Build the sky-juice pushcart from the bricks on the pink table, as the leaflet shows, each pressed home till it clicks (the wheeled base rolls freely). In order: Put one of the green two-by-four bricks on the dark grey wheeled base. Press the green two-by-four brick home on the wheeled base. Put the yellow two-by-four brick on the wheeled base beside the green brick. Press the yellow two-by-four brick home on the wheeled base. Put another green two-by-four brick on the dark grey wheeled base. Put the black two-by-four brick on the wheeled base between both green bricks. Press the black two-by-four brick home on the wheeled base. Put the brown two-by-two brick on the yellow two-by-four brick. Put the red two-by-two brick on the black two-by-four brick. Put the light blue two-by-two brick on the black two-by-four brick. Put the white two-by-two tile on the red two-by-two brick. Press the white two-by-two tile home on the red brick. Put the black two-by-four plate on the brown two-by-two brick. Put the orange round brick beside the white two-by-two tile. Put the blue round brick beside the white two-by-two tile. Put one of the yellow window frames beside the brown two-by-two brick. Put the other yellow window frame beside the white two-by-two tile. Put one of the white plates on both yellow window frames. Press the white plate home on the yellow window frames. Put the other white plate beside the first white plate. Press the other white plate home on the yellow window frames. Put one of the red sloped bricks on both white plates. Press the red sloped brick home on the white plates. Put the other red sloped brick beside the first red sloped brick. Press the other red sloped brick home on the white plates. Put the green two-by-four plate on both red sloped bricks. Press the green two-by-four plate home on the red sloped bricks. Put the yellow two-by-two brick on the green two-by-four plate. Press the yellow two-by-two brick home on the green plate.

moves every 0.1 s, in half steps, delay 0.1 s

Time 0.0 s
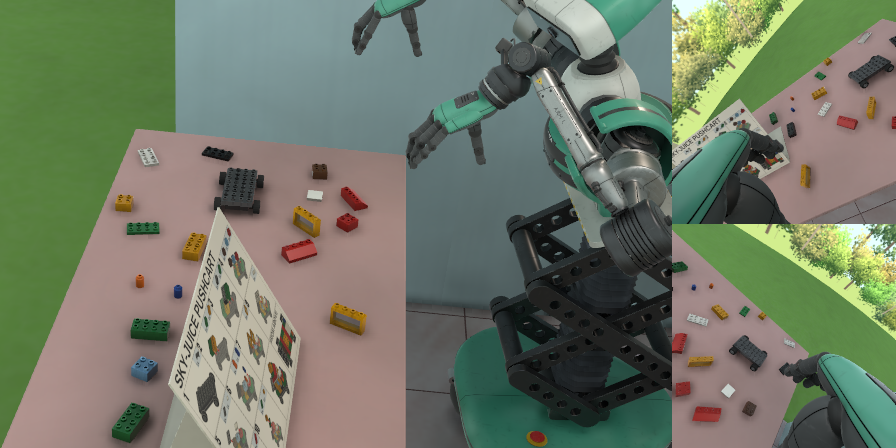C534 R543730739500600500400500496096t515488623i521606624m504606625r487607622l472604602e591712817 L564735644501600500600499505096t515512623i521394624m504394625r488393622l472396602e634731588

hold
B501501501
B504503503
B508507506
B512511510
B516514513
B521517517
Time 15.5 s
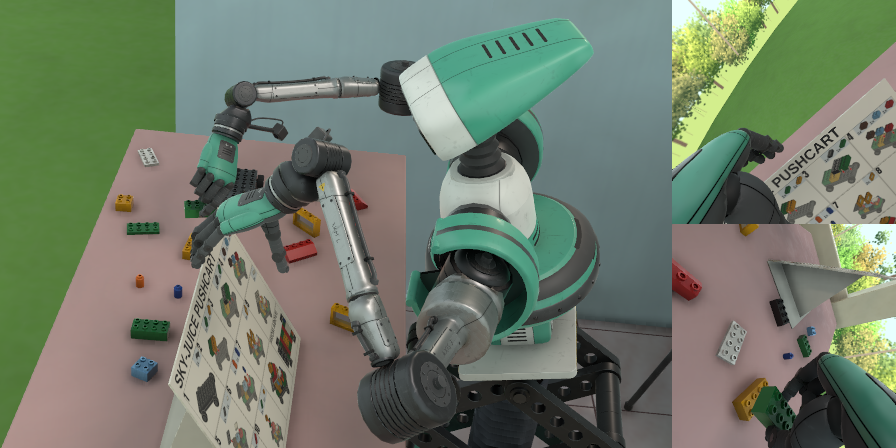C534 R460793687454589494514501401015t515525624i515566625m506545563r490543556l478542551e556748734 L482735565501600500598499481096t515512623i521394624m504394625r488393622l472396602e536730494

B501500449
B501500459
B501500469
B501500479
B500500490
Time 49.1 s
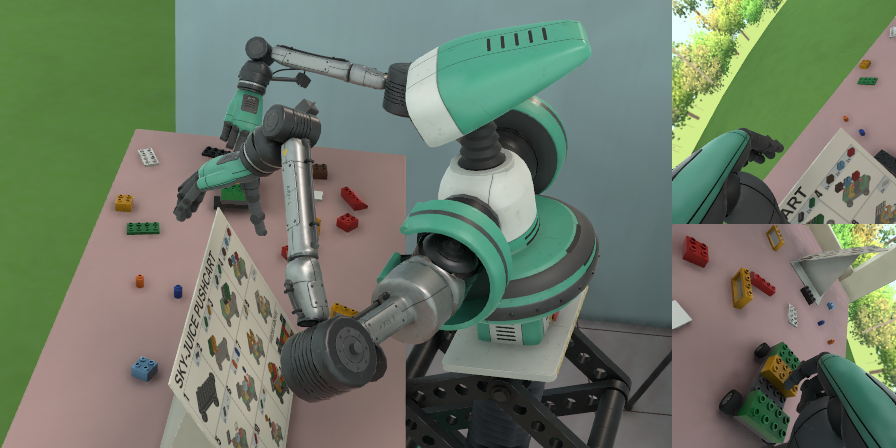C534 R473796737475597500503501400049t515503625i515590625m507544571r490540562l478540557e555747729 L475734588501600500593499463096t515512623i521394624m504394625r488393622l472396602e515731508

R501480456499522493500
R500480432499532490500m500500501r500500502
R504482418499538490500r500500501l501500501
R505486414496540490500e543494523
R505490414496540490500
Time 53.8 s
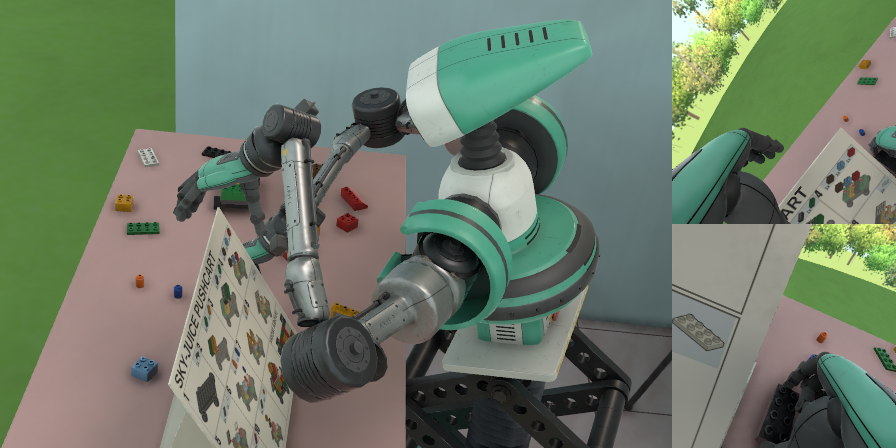C534 R477809628495597476402500519039t515510624i515585626m506544574r490540566l479539559e541754712 L475735588501600500593499463096t515512623i521394624m504394625r488393622l472396602e515730507

R500488503t501514499i501486499m500500497r500500497l501501497
R500476506t501515499i501485499m500500497r500500497l501501497e501482507
R499464511m500500497r500500497e502476511
R499456525500498500500m500500497r500500497l500500498e510474523
R498452548500496500500m500500497r500500497l500500498e525472539
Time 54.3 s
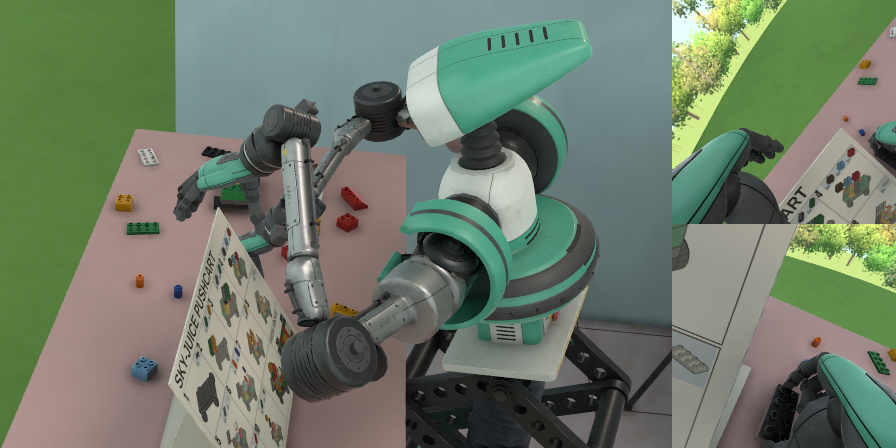C534 R477804629495597476402500519038t515511625i515584625m506544569r490540561l479540555e541752713 L475735588501600500593499463096t515512623i521394624m504394625r488393622l472396602e515730507

R497454573500494500500e541472554
R496458593500494500500m500500497r500501497l500501498e557474562
R496468606500494500500e566478564
R496472612500494500500m501500497l500501498e572480559
R495478613499492499500m500501498r499501499e573484553
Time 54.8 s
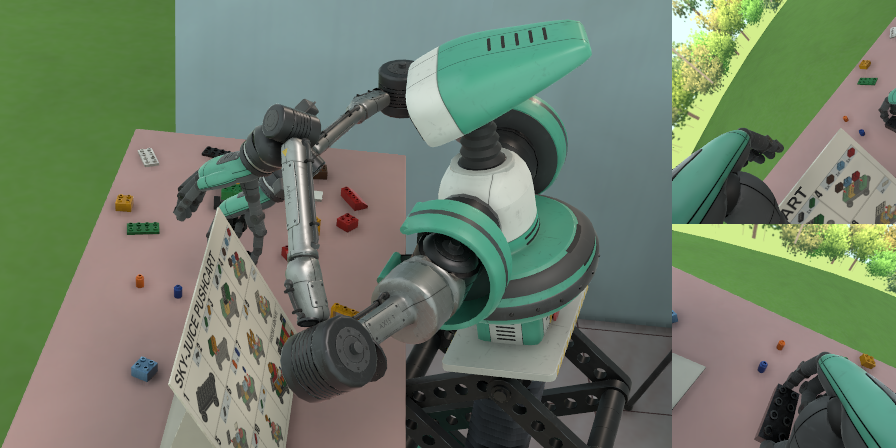C534 R476794650496597476401499514038t515511625i515584625m506544565r490541557l479541552e552745726 L475735588501600500593499463096t515512623i521394624m504394625r488393622l472396602e515730508

R495480613500492500500e570486544
R495484613500494500500e566490537
R495484613500494500500m500501499r500502499l500501500e562490530
R495488613500494500500
R495490613500492500500
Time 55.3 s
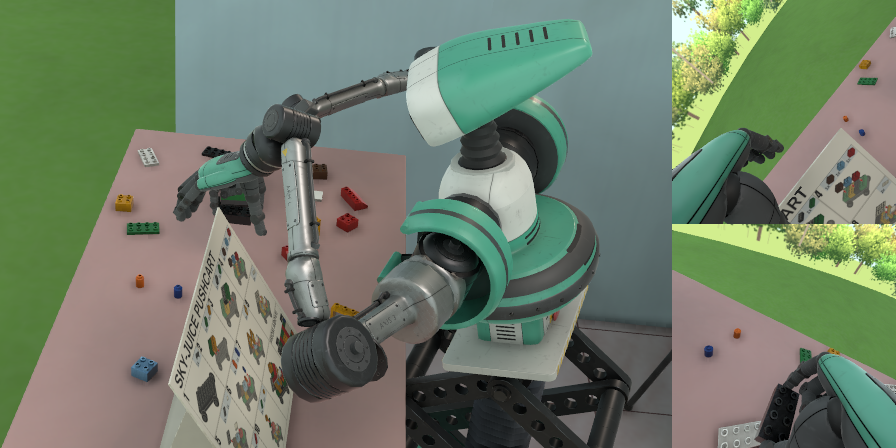C534 R474789682498597475400499507039t515511625i515584625m506545563r490543556l478542551e572741738 L475734588501600500593499463096t515512623i521394624m504394625r488393622l472396602e515730507

R495492613501492499500
R493492614500494500500
R495494613500494500500
R496498614500492500500
R496504612501492499500e511500503
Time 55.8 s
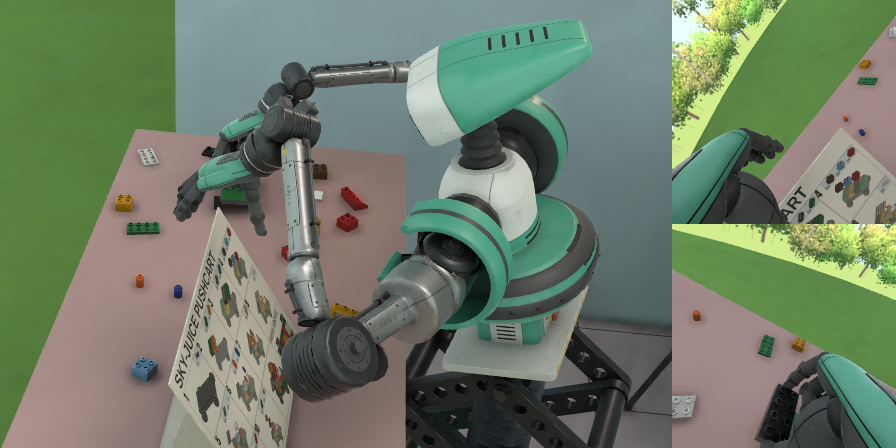C534 R473787708499597475400500502039t515511625i515584625m506545562r490543556l478542551e580742740 L475735588501600500593499463096t515512623i521394624m504394625r488393622l472396602e515730507

R495510607501494501500e501502501
R494516589501494501500e497506500
R497520559
R500520530
R499516511
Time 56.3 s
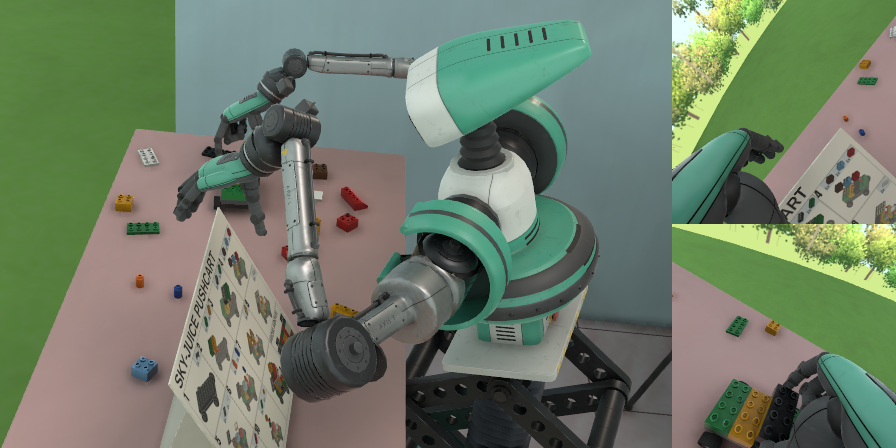C534 R472791729500597475400500497039t515511625i515584625m506545562r490543556l478542551e580743741 L475735588501600500593499463096t515512623i521394624m504394625r488393622l472396602e515731508

R500514506
R500510500
R500504500
hold
hold
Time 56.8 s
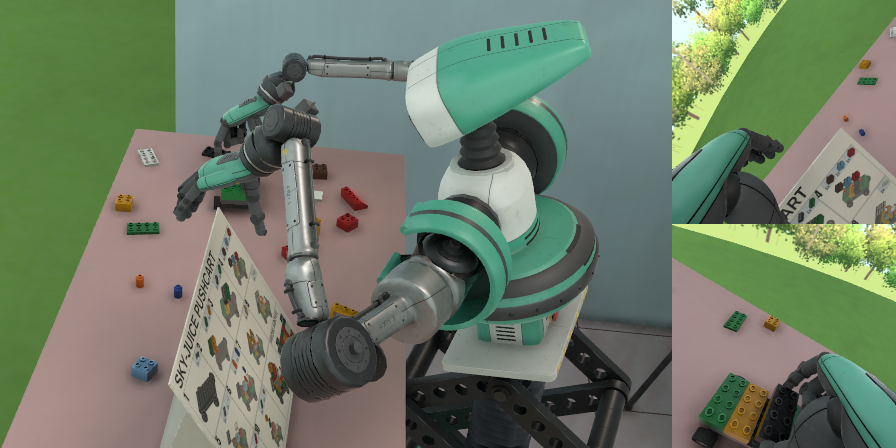C534 R472794730500597475400499497039t515511625i515584625m506545562r490543556l478542551e580745741 L475735588501600500593499463096t515512623i521394624m504394625r488393622l472396602e515731508

R500500500500498500500
hold
hold
R502502496501500499500
R503504494
R503508494
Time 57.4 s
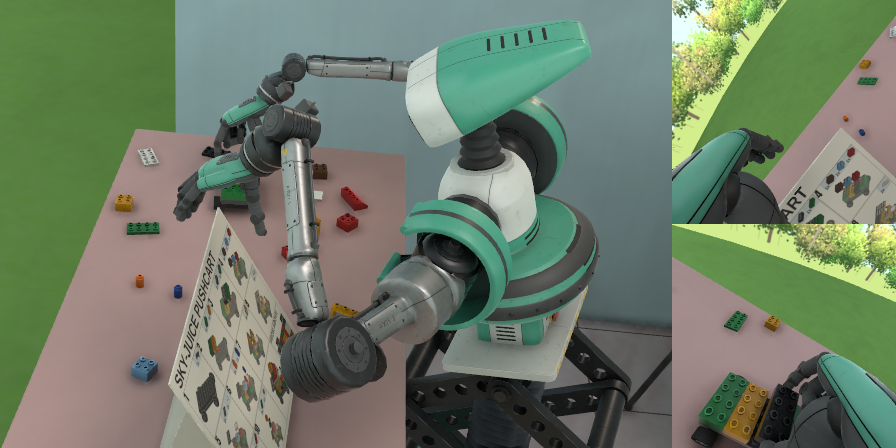C534 R472794730501597476400500496039t515511625i515584625m506545562r490543556l478542551e580745741 L475735588501600500593499463096t515512623i521394624m504394625r488393622l472396602e515731508

R501510499
R500512500
R500512500
hold
hold
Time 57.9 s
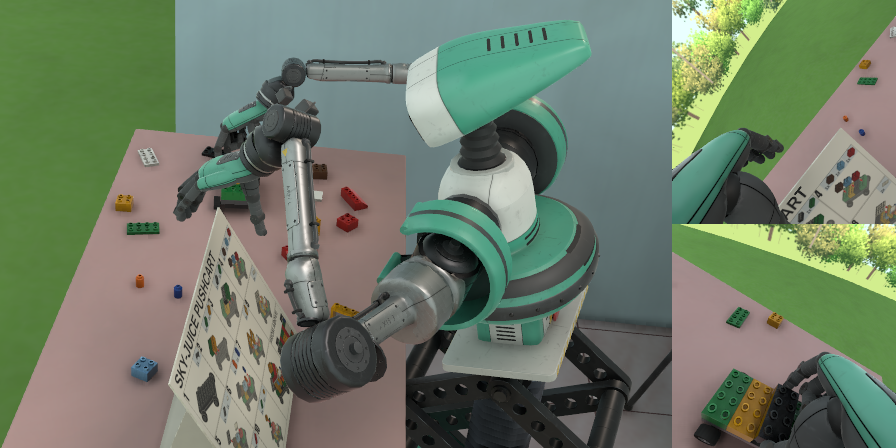C534 R473797730501597476400500496039t515511625i515584625m506545562r490543556l478542551e580745740 L475735588501600500593499463096t515512623i521394624m504394625r488393622l472396602e515731508

hold
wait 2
R500506500501500499500
R500512500
R499516499
R500514500
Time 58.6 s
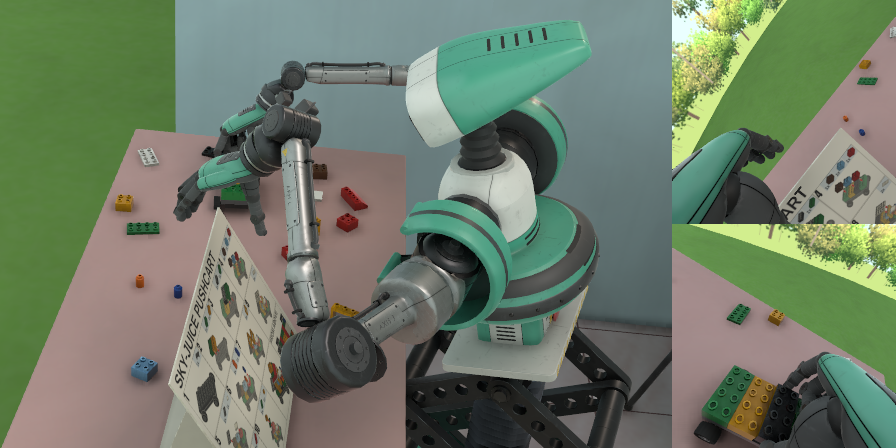C534 R473799730502597477400501496039t515511625i515584625m506545562r490543556l478542551e580746740 L475735588501600500593499463096t515512623i521394624m504394625r488393622l472396602e515731508

R500508500
hold
hold
hold
Rt500510499i501491499
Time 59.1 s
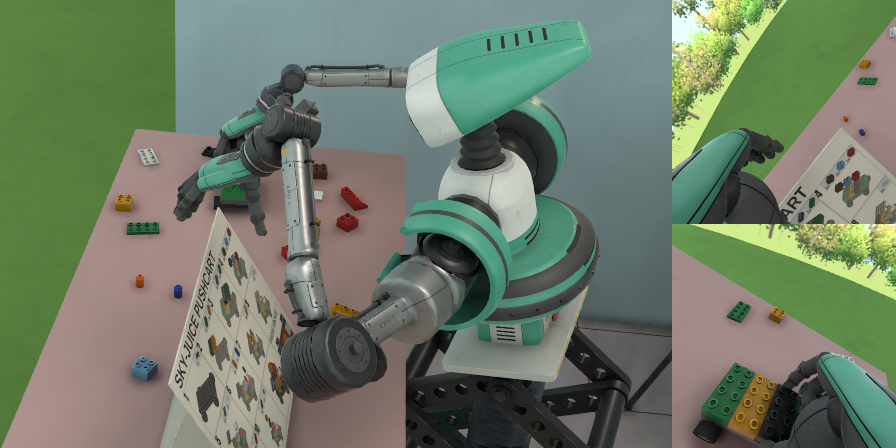C534 R472800730502597477400501496039t515511625i515584625m506545562r490543556l478542551e579747740 L475735588501600500593499463096t515512623i521394624m504394625r488393622l472396602e515731508

R500498500t500502500i500498500
Rt500499500i500501500
Rt500499500i500501500
Rt500498500i500502500
R501496499t500498500i500502500
R501492499t500493500i500506500m500499503r500499502l500499501
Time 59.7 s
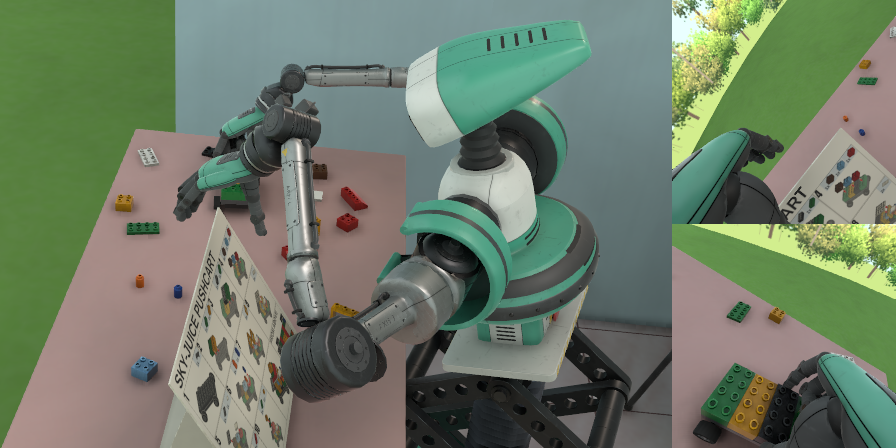C534 R472800730502597477400501496042t515508625i515586625m506545562r490543556l478542551e579747740 L475735588501600500593499463096t515512623i521394624m504394625r488393622l472396602e515731508

R500486500t500493500i500506500m500498507r500497503l501498505
R500476500m500498507r500499505l500499503
R503466500501500499500m500499507r500499503l501498505
R513470499508498490500t500499500m500500505r500500502l501499504
R526482498518498481500r500500502
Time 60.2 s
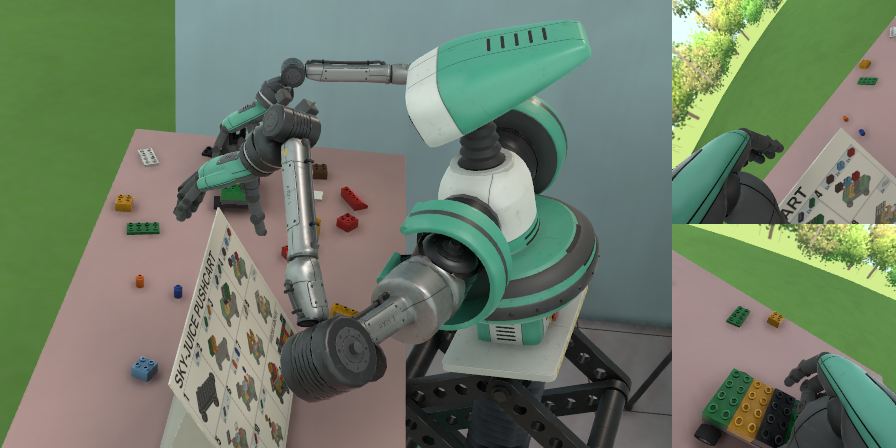C534 R473795730502597477400501496052t515501625i515593625m506543571r490541561l478540556e580744740 L475735588501600500593499463096t515512623i521394624m504394625r488393622l472396602e515731508

R534490499522496477500r500500502l500500502
R534490499525496477500m500500501r500500502e497472500
R536488497524498476500r500500502l500500501
R531490496522498477500r500500502
R520500498513498485500r500500502
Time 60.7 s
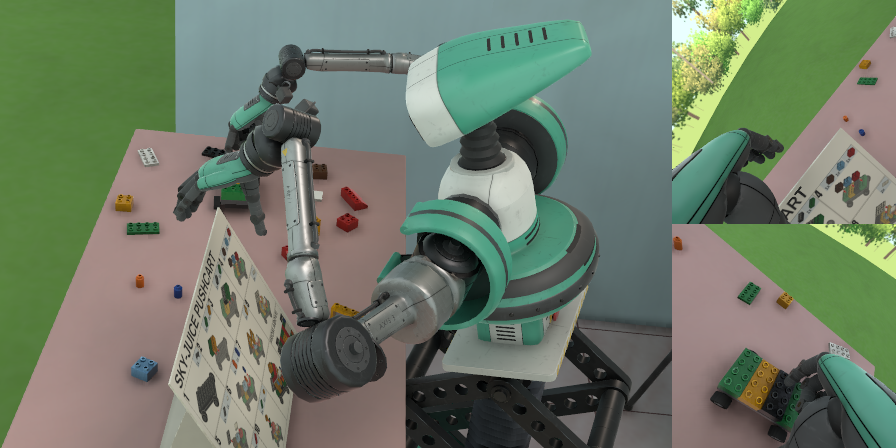C534 R481792730520598495402519496052t515501625i515593625m506543574r490541564l478539559e579739740 L475734588501600500593499463096t515512623i521394624m504394625r488393622l472396602e515730508

R508512500506498495500
R504524502r500499501
R506532500
R507532499
R510540499i500502500
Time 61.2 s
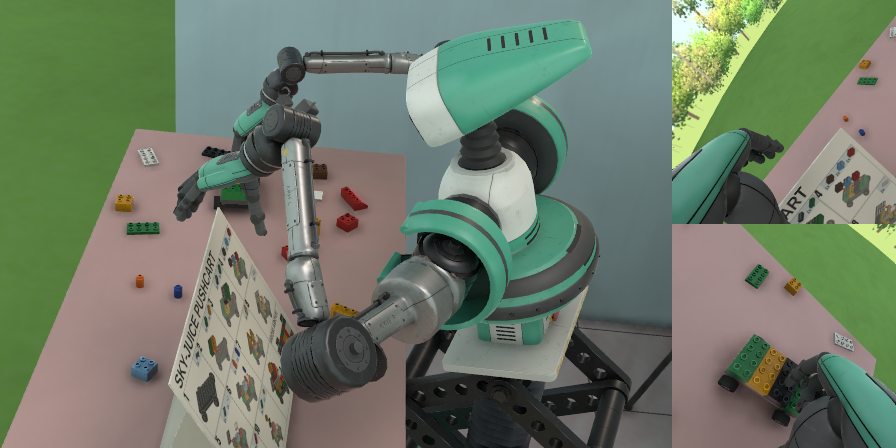C534 R484794730525597501403525496052t515501625i515592625m506543574r490540566l478539559e579739740 L475734588501600500593499463096t515512623i521394624m504394625r488393622l472396602e515730508

R508540503
R508538503
hold
R508534503i502503501
R506520503
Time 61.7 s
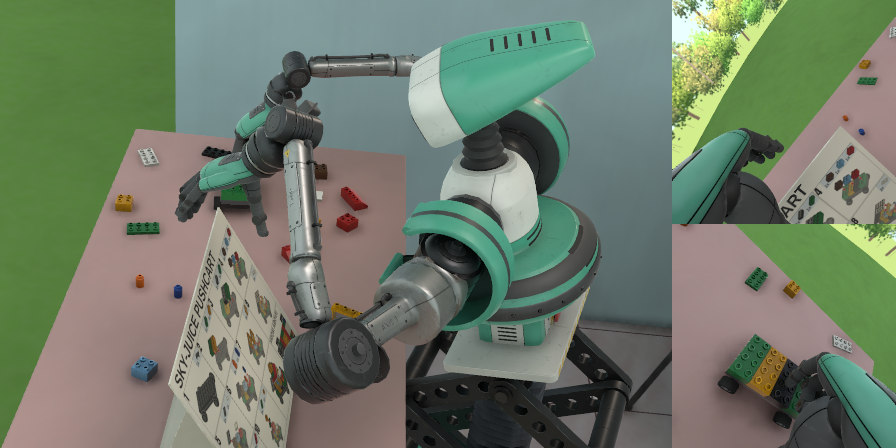C534 R484795730520598501402520496052t515501625i514592625m506543574r490540566l478539559e581740741 L476735587501600500593499463096t515512623i521394624m504394625r488393622l472396602e515731507

R501504501
R499490501i502503500
R496478501
R497476500i501502499
Ri499500500
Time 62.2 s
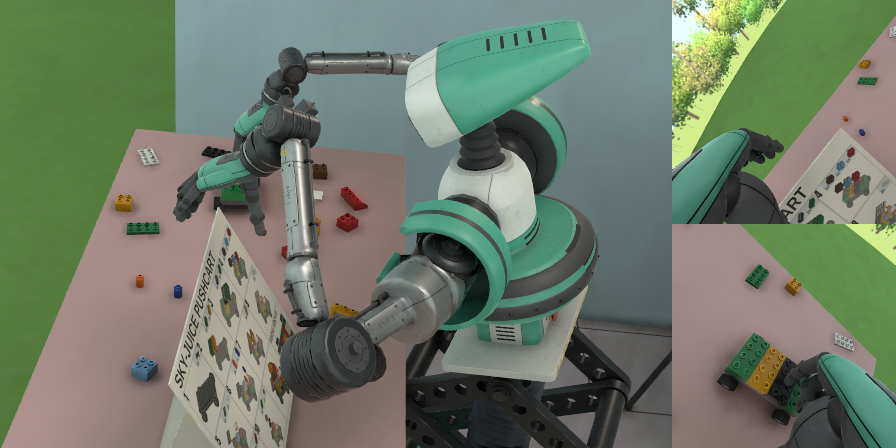C534 R484793730525597501403525496053t515501625i516595626m506543574r490540566l478539559e579740741 L475735588501600500593499463096t515512623i521394624m504394625r488393622l472396602e515731508

Ri499499500
Ri499498500
hold
R500496500t500505500i500497500
R500488500t500510500i500492500
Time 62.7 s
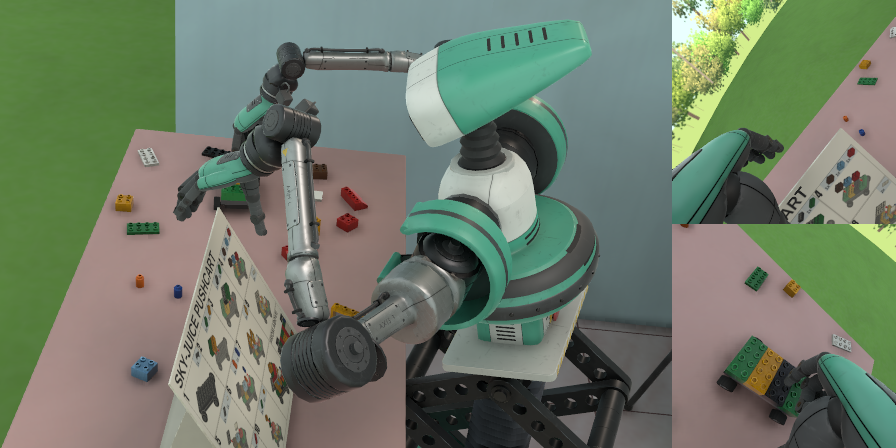C534 R484792730526597501403526496052t515501625i515593626m506543574r490540566l478539559e578739740 L475735588501600500593499463096t515512623i521394624m504394625r488393622l472396602e515731508

R501482501t500502500i500498500
R504484502500496500500t500513500i500486500m500500498r500501498l500500499
R510486505501486501500t500502500i500498500m500500501r500501500l501500500
R517488509500474503500t500502500i500497500m500500501r500500501
R523492514500466506500t500505499i500493499m500500501r500500501
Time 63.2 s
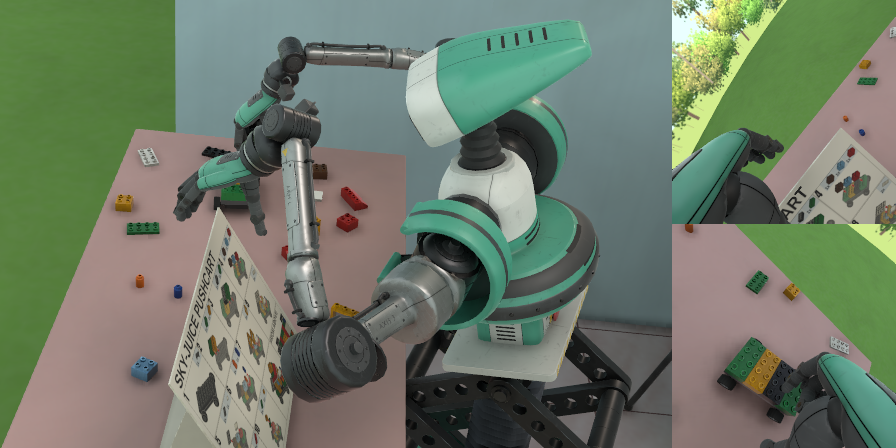C534 R484788730526597502404526493035t515512625i515581626m506543573r490541565l479539559e579738740 L475735588501600500593499463096t515512623i521394624m504394625r488393622l472396602e515730508

R529496517497462506500t501517497i501480497m500500497r500500498l500500498e531498507
R528500515497462506500t500501500i500499500m500501500r499500500l500500501
R528500515497462506500t500494501i500508501m500500501r500500501l500500501
R528504515497462506500
R529504517497460506500
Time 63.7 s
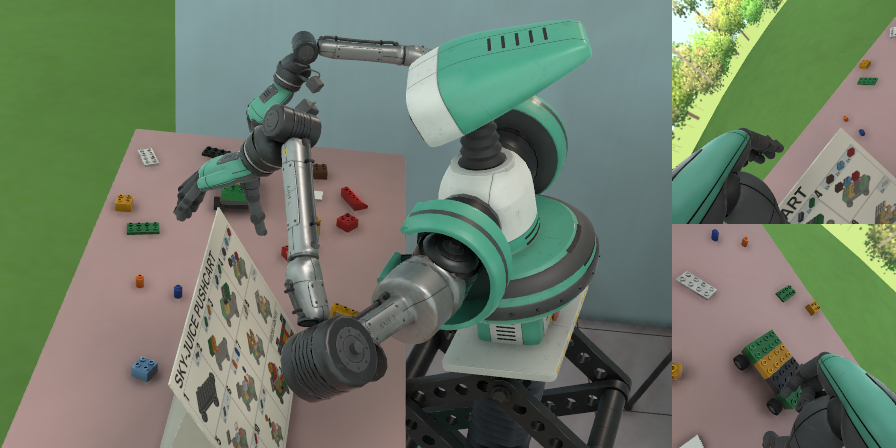C534 R491787734519598508410521463029t515516624i515577626m506544574r490540566l479539559e585739742 L475735588501600500593499463096t515512623i521394624m504394625r488393622l472396602e515731508

R529504517496460504500
R529504517496462504500
R527504518496462504500
R530506518496462504500
R529506517496460504500
